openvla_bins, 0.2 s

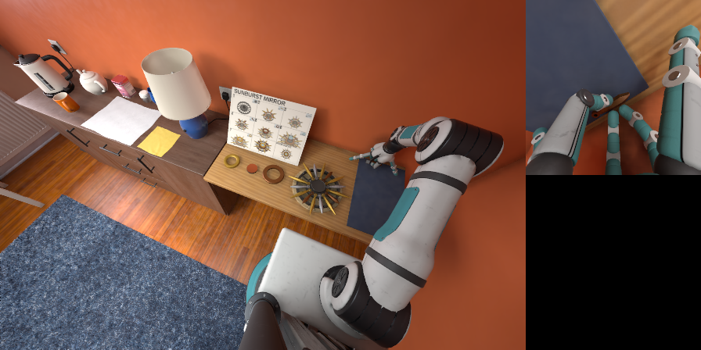R 580 -74 968, 9 31 95, 40 -88 25, 16, tips 0 -15 145, 110 -36 132, 10 14 146, -9 13 146, -112 -37 130. Base. Camera 830, 0 -50 -87

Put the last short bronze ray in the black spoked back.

128 130 130 128 128 128 12 128 131 126 126 128 129 126 125 126 130 125 126 130 128 130 128 128 128
